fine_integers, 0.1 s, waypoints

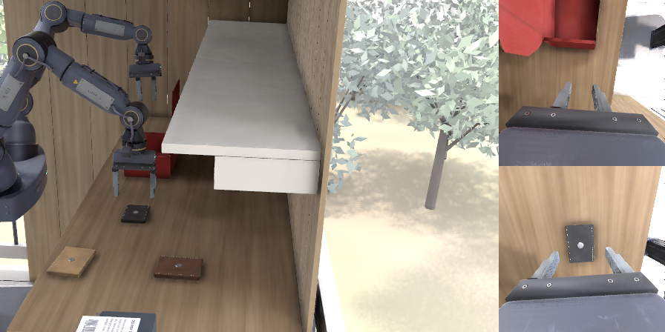R 494 -343 73, -2 -9 -100, -99 11 1, 90. L 514 270 173, 7 -25 -97, -99 13 -10, 40. Base. Camera 583 -1995 836, 13 92 -38, 99 -12 5
49383,-34262,7299,20518,-22863,823,8956,51449,26989,17286,19650,-22779,3586,3961,0,0,0

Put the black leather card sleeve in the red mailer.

49122,-34012,3066,20602,-22783,892,8956,51457,26990,17248,19818,-22678,3604,3961,35,41,0
